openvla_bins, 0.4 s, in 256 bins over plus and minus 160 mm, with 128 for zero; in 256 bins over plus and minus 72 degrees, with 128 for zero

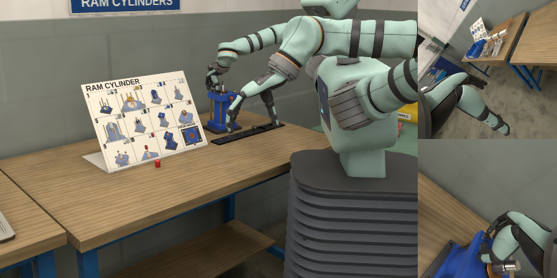R 13 -193 1830, -1 95 32, -48 -29 83, 11, tips 12 22 91, 14 56 92, 5 36 60. L 90 -28 895, -1 94 33, 96 -7 25, 81, tips 13 10 103, 18 -89 104, 3 -90 105. Base. Camera 576, 1 -94 -33

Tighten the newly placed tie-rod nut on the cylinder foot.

128 128 128 129 132 129 36 129 128 128 128 128 128 128 128 129 128 128 128 128 128 128 255 128 128 128 128 128 128 128 128 128 128 128 128
